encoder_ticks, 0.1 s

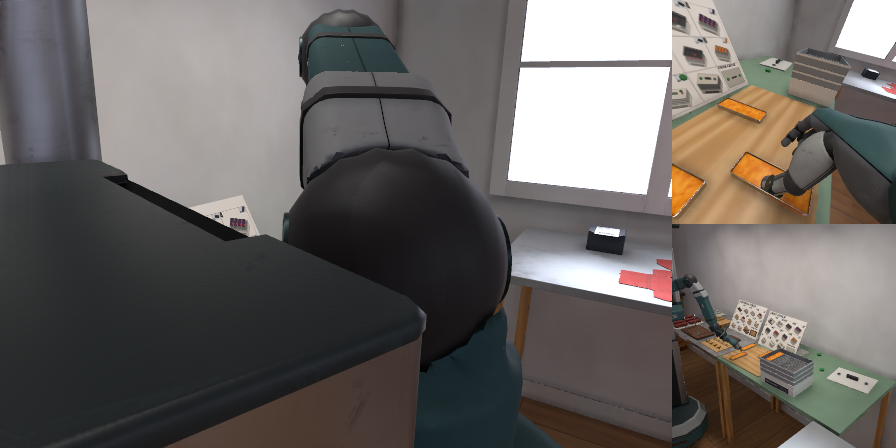R joints -55 63 99 -27 42, 386 530 83, -19 44 -88, 92 39 0, 35, tips 15 13 125, 15 81 126, 6 44 74. Torso joints 832. Base. Camera -116 -171 548, 61 75 -26, 78 -63 2
1419,2768,3171,1738,2531,35,15,13,125,15,81,126,6,44,74,832,0,0,2048

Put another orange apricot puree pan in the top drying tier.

1417,2778,3169,1729,2524,34,15,12,125,15,81,126,6,44,74,832,0,0,2048
